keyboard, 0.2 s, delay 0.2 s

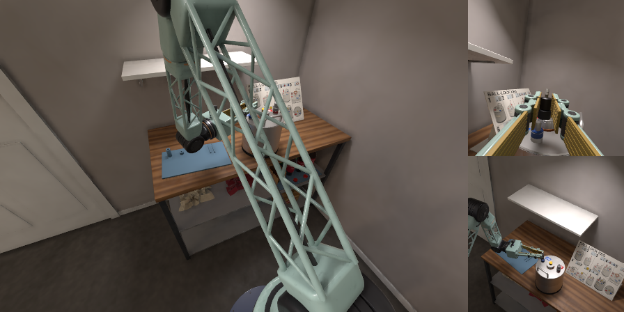R 80 366 787, 75 -12 65, 66 4 -75, 23. Camera 658, 0 66 75, 100 0 0

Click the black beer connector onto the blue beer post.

> f2 w1 x8
